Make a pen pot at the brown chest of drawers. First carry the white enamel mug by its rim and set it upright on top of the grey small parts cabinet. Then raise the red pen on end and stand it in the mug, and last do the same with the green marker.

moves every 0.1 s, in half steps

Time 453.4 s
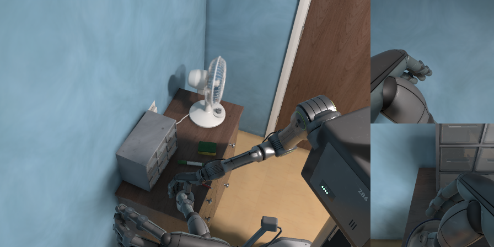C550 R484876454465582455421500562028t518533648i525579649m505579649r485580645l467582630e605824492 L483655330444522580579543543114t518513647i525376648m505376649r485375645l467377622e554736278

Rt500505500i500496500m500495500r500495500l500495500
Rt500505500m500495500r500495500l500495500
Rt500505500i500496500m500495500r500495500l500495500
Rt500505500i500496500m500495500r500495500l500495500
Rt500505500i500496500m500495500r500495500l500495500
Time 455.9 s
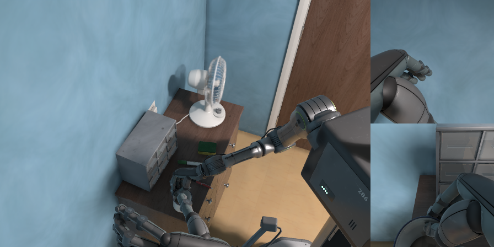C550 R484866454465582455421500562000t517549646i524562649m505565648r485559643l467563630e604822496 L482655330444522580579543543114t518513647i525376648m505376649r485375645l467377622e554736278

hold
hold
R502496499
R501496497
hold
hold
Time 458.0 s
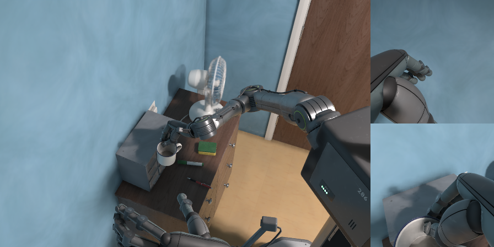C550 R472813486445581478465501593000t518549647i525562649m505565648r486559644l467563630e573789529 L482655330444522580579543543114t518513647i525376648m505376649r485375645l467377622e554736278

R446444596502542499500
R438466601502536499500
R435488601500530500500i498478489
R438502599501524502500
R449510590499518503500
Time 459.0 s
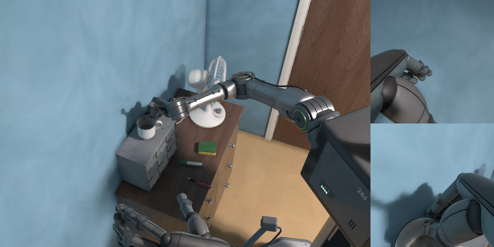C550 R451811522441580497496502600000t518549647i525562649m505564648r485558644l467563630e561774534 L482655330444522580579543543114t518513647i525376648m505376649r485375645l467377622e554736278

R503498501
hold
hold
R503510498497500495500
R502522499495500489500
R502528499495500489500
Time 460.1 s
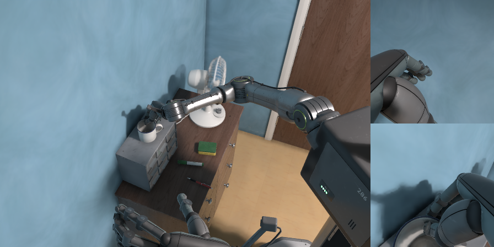C550 R451818522446584494496505600000t518549647i526562649m505565648r485558644l467563630e560777531 L482655330444522580579543543114t518513647i525376648m505376649r485375645l467377622e554736278

R504496500i499501500m500501500l500501500
Ri499501500m500501500r500502500l500502500
Rt500500499m500501500r500502500l500502500
Rt500498500i500503500m500503500r500503500l500504500
Rt500493500i500508499m500507500r500509500l500507500
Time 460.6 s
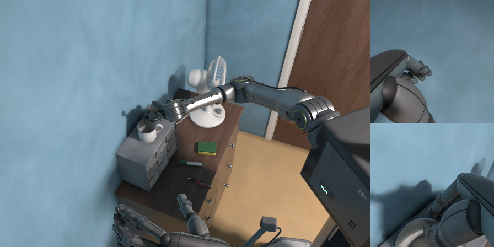C550 R451818522446584494497505600002t518546647i524565649m505566648r485561644l467565630e560777531 L482655330444522580579543543114t518513647i525376648m505376649r485375645l467377622e554736278

Rt500488501i500512500m500510501r500515501l500510500
Rt500491501r500513501l500508500
Ri500504501l500508500
R503494498
R504484500t500497500i500503500m500503500r500504500l500506500
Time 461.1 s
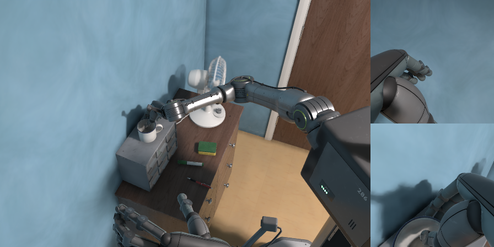C550 R451818522446584494497505600024t518535648i524576649m505577649r485577645l467578630e560777531 L482655330444522580579543543114t518513647i525376648m505376649r485375645l467377622e554736278

R506470499t500493500i501507500m500507500r500507500l500508500
R512454500t500492500i500508500m500507500r500508500l500508500
R519440500t500495500i500505500
R524430501
R529426501
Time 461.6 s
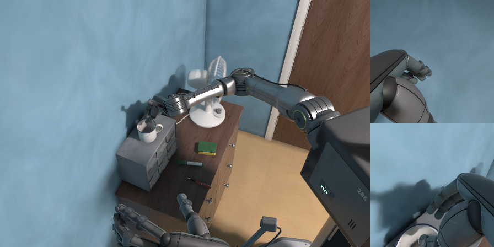C550 R453809522446584494497505600039t518527648i525584649m504584649r485585645l467588630e560768536 L482655330444522580579543543114t518513647i525376648m505376649r485375645l467377622e554736278

R527432502
R522444501
R514464501
hold
hold
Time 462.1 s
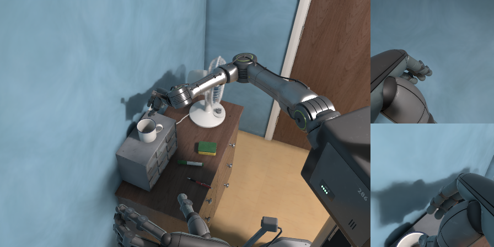C550 R457798522446584494497505600039t518527648i525585649m504584649r485585645l467588630e561755542 L483655329444522580579543543114t518513647i525376648m505376649r485375645l467377622e554736278

hold
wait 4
R504496500
hold
hold
R504496500t500498500i500502500
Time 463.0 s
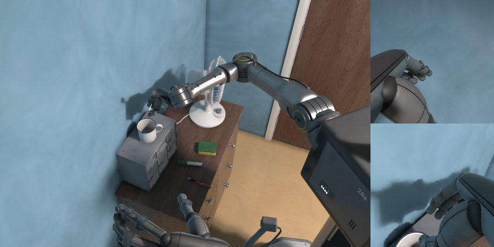C550 R457798523446584494497505600039t518527648i525585649m504584649r485585645l467588630e561755542 L482655330444522580579543543114t518513647i525376648m505376649r485375645l467377622e554736278

Rt500490502i499512502m501489493r500494497l501498500
Rt500477502i496526502m501474474r501477483l504483495
Rt500468500i494529500m502469452r502464460l508463476
Rt501471497i495525496m503481455r503471446l507464455
Rt500483497m502495475r501488459l506482451
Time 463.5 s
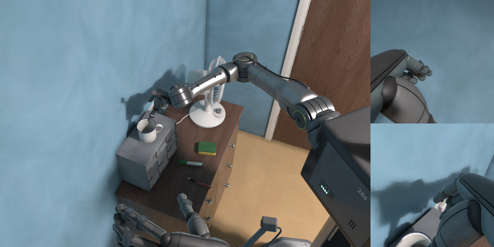C550 R457798523446584494497505600077t518491648i519621649m507551597r488546592l475547594e561755542 L482655330444522580579543543114t518513647i525376648m505376649r485375645l467377622e554736278

Rt500493498m500499490r501500477l501497469
Rm500500494r500502494l501500490
Rm500501495r500501496l500500498
Rm500501497r500500498l500500498
Rl500500498
Rl500500498
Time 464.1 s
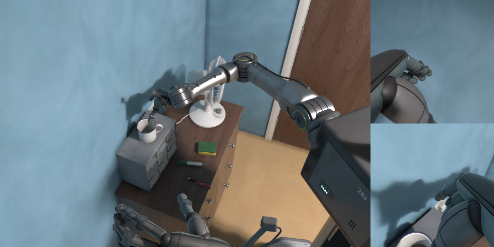C550 R457798523446584494497505600083t518487647i518624648m508552589r488548579l475547572e561755542 L482655330444522580579543543114t518513647i525376648m505376649r485375645l467377622e554736278

hold
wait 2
R523510491501504502500t500507501i500492501
R542526484504506502500t500511501i500489501
R565548472504508502500t500512501i500488501
R580560465502510503500t500511500i500490500
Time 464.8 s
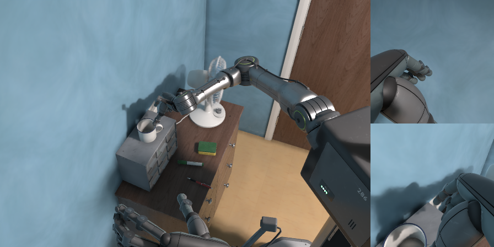C550 R462803520445584497499503600066t518498648i518613649m507552589r488548579l475546571e564759542 L482655330444522580579543543114t518513647i525376648m505376649r485375645l467377622e554736278

R592574458502512503500t500510500i500490500
R596584453501512506500t500510499i499490497
R595592449500512504500t500510495i499490492
R591596446499512506500t500511487i500490486
R588596441499514506500t501511483i502491484
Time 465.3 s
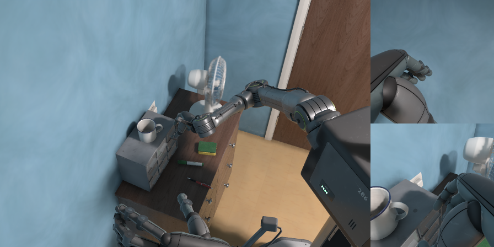C550 R484824509442581503509503600036t518518639i518592637m507552589r488548579l475546571e578786533 L482655330444522580579543543114t518513647i525376648m505376649r485375645l467377622e554736278

R586598441498514504500t501508486i502491490
R586596438499516503500t501507493i501491496
R585596436498516501500t501508497i501490499
R586592433500518500500t501509499i501494499
R585592432499520498500i501495500
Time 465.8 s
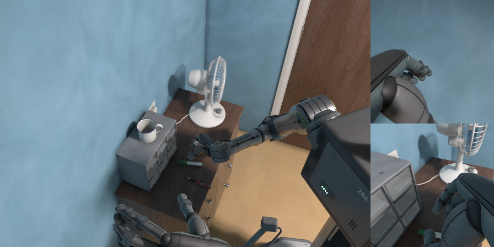C550 R501843497441581508520504598018t520530628i520579630m507552588r488548579l475546571e599815507 L483655329444522580579543543114t518513647i525376648m505376649r485375645l467377622e554736278

R585590429500522496500t500501500
R584588427501522494500t500499500
R583588428501524494500t500501500
R579588430503524493500t500500499i500498499
R570586438504522495500t500504499i500495498m500500498r500500498l500500498
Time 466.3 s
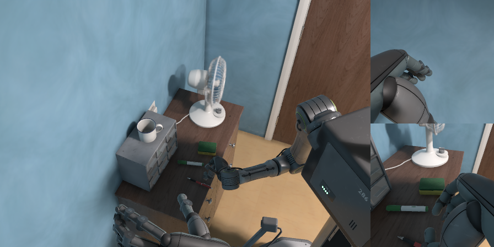C550 R521865481448583520538502592013t520533628i521576629m507552588r488548579l475546571e617829474 L483655329444522580579543543114t518513647i525376648m505376649r485375645l467377622e554736278

R555582448504518495500t500502500i499500500m500501500r499500500l501500500
R533572466502512496500t500503499i500499499m500500499r500500499l500500499
R510560482501508497500t500500501i499503501m500500501r500500501l500500501
R500538496
Rt500499501
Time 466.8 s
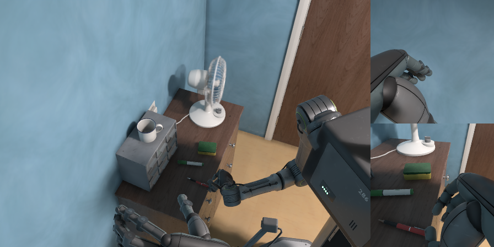C550 R526879475451584525545499589012t520535628i521577630m508552588r488548578l474546571e621831460 L482655329444522580579543543114t518513647i525376648m505376649r485375645l467377622e554736278

R503502501
hold
hold
hold
hold
R498500501
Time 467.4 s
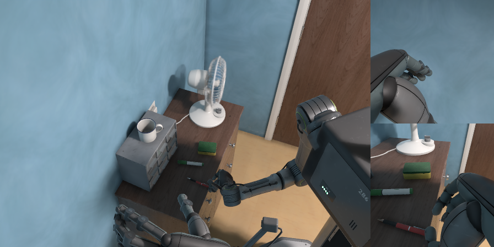C550 R526879475452584525545500589012t520535628i521577630m508552588r488548578l474546571e621831460 L483655329444522580579543543114t518513647i525376648m505376649r485375645l467377622e554736278

hold
R498500501
hold
hold
hold
R489512505
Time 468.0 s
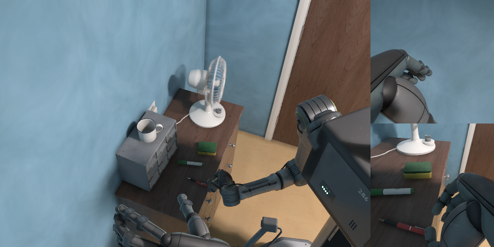C550 R525880475452584525545500589012t520535628i521577630m508552588r488548578l474546571e621831460 L483655329444522580579543543114t518513647i525376648m505376649r485375645l467377622e554736278

R477526509
R473538510
R479544508
R489544505
R495538503
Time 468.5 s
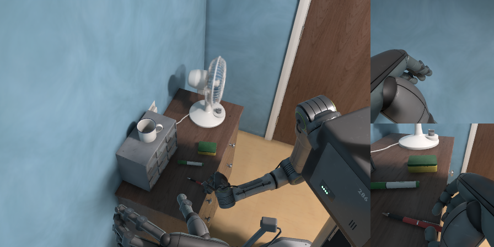C550 R521888477452584525545499589012t520535628i521577630m508552588r488548578l474546571e615832462 L482655329444522580579543543114t518513647i525376648m505376649r485375645l467377622e554736278

R498530501
R502522499
R502512499
hold
hold
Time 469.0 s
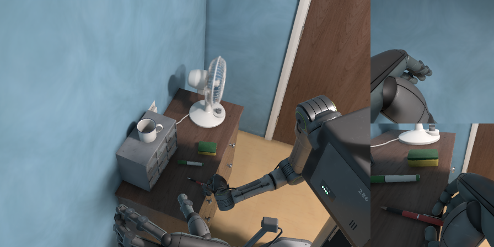C550 R520893477451584525545500589012t521535628i521577630m508552588r488548578l474546571e614832462 L483655329444522580579543543114t518513647i525376648m505376649r485375645l467377622e554736278

Rt500503500i500496500
Rt500505500i501495500
R503502501i501495500
Ri501495500
Ri500495500
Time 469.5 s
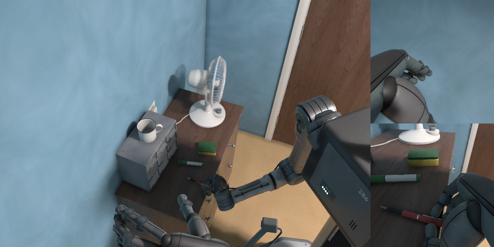C550 R520893477451584525545500589004t521540628i522571630m508552588r488548578l474546571e614832462 L483655329444522580579543543114t518513647i525376648m505376649r485375645l467377622e554736278

Rt499501500i500495500
Rt499502500i500495500
Rt499504500i500495500
Ri501495500
Rt499500500i500499500
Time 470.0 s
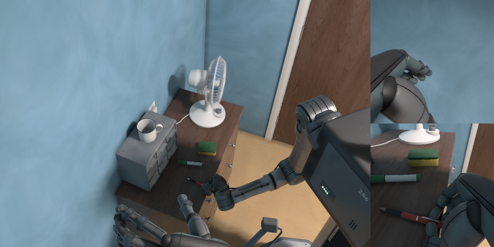C550 R520893477451584525545500589000t521542628i522565630m508552588r488548578l474546571e614832462 L483655329444522580579543543114t518513647i525376648m505376649r485375645l467377622e554736278

Rt500502498i501498498m500500499r500500499l501500499
Rt500505497i501495496m500500496r500500497l501500497
Rt500507497i501494496r500500496
Rm500500496r500500496l501501497
Rt500507498m500500496r500500497l501501497
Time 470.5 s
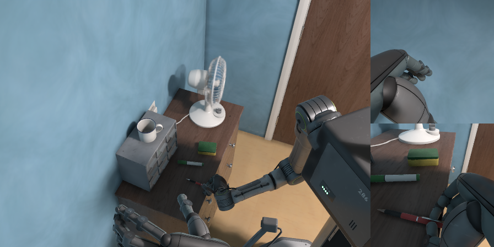C550 R520893477451584525545500589000t521542627i522564629m508552583r488548574l475547567e614832462 L483655329444522580579543543114t518513647i525376648m505376649r485375645l467377622e554736278

Ri501494498m500500496r500500497l501501497
R503490501m500500496r500501497l500500497
R503476501i501493497m500500496r500501497l500500497
R503456501i501494497m500500496r500501497
R502444499t501504498i501496498m500501497r500501497l500501497
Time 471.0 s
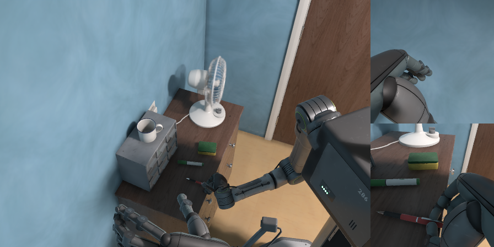C550 R520888477452584525545500589000t521543628i522564630m508552576r489548569l475548563e614832462 L482655329444522580579543543114t518513647i525376648m505376649r485375645l467377622e554736278

R502448499t501503499l500501498
R502468499t501504498m500501500r499502499l500501499
Rt501505498i501495498m500501500r499502499l500501500
Rt500504498i500496498
Ri500497498
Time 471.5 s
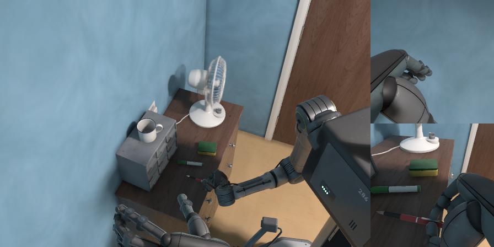C550 R520883477452584525545500589000t521542628i522564630m508554576r488551567l474549561e615831463 L483655329444522580579543543114t518513647i525376648m505376649r485375645l467377622e554736278

Rm500499501r500500501
R498486501500496500500l501500501
R494466506502490499500t501503499
R485444514504480495500
R475428520507468489500
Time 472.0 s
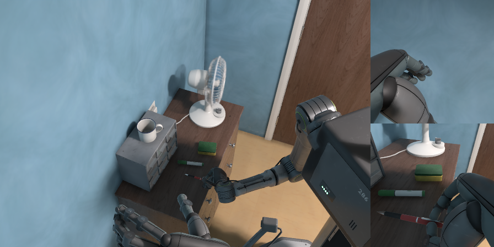C550 R518877478451585522538498592000t521542628i522564630m508553576r488551569l474549562e615831465 L483655329444522580579543543114t518513647i525376648m505376649r485375645l467377622e554736278

R464418529511456484500
R455412534516446481500
R450406540518442480500
R447404540520440479500
R445400541520440479500
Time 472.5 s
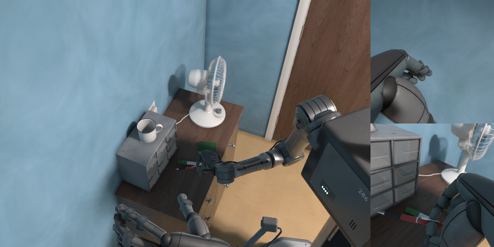C550 R509859485457589514501485599000t521542628i522564630m508553576r488551569l474549562e611827482 L483655329444522580579543543114t518513647i525376648m505376649r485375645l467377622e554736278

R444400539520440479500
R445398536520440479500
R443398533520440479500t501504498m500500501l500499500
R443398530522440479500t501505498i501496498
R442398531525442480500t501506498i501495498m500501499r500500499l500500499
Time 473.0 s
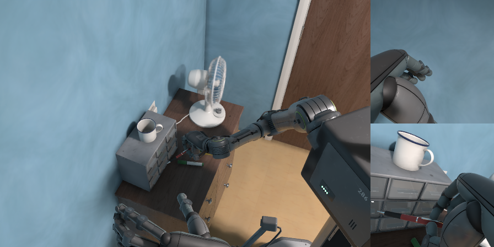C550 R496838493468594511453474584000t521542628i522564630m508552577r488550569l474549562e597812512 L482655330444522580579543543114t518513647i525376648m505376649r485375645l467377622e554736278

R441400529528444481500t501505498i501496498r500501498
R438398529530444479500i501495497m500501498
R437398527531446478500t501506497i501494497
R437396527533446477500i501493496l500501499
R434394526535448476500t501508496
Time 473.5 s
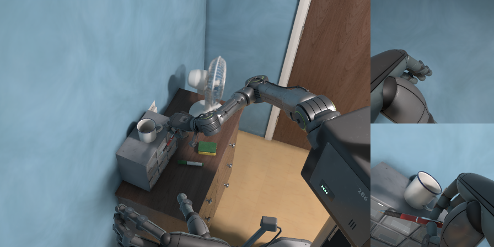C550 R481814501478595523416470545000t521543628i522564630m508554575r488551567l474550561e578782536 L482655330444522580579543543114t518513647i525376648m505376649r485375645l467377622e554736278

R432392527535450474500
R431392526536452475500
R431392526536452475500
R431400526539454479500
R432408527542454481500
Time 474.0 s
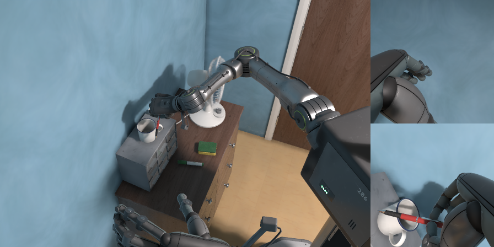C550 R467793507485590542402480507000t521543628i522564630m508554575r488551567l473550560e563749544 L482655330444522580579543543114t518513647i525376648m505376649r485375645l467377622e554736278

R435426528545456486500
R438444529546458491500
R446464526544462494500
R455480523540468497500
R467498518534474498500
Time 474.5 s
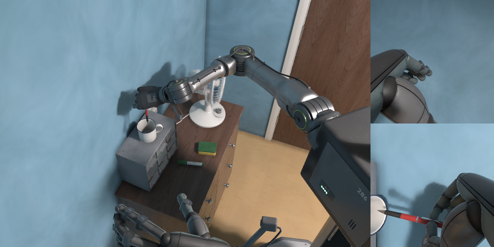C550 R451781515475572565405494470000t521543628i522564630m508554575r488551567l473550560e557746542 L482655330444522580579543543114t518513647i525376648m505376649r485375645l467377622e554736278

R478514514525482499500
R488518507516488500500
hold
R502502499t501506497i501494497
Rt501504498i501496498
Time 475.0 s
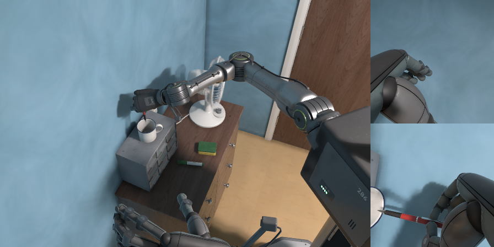C550 R448783517471565570407498463000t521543628i522564630m508554575r488551567l473550560e556752540 L482655330444522580579543543114t518513647i525376648m505376649r485375645l467377622e554736278

Rt501503498i501497498m500500501l501499501
Rr500499501
Rm500499502l501499502
Rr500499501
R504496500
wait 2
